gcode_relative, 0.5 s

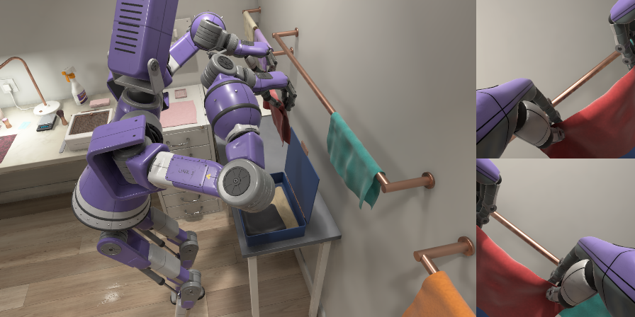R 451 -82 1254, 40 7 -92, 90 14 40, 0, tips 15 39 124, 21 53 126, 4 53 125, -12 51 121. L 450 89 1253, 39 -6 -92, -91 14 -40, 0, tips 15 -41 124, 21 -55 125, 3 -51 125, -12 -53 121. Base. Camera 231 -859 1757, 8 75 -65, 99 -16 -6

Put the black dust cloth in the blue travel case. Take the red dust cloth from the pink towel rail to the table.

T1 G91 G1 X17.8 Y0.1 Z-74.1 A-0.2 B0.4 C0.0 S0.1
T2 G91 G1 X18.0 Y0.4 Z-74.6 A-0.1 B0.4 C0.0 S0.0
